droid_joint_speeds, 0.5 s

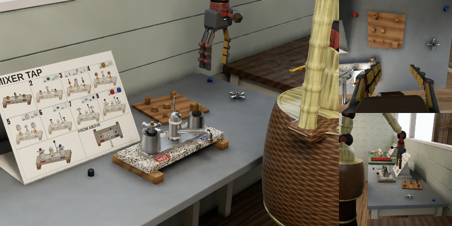R joints 0 7 33 101 1 39 -9, 526 1 213, -1 1 -100, 14 -99 -1, 88. Torso joints 294. Base. Camera -808 1242 810, 72 -57 -40, -60 -80 4

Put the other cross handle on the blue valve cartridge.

[0.39, 0.25, -0.08, -0.30, 0.00, 0.13, -0.36, 0.33, 0.000, 0.000, 0.000, 0.000]
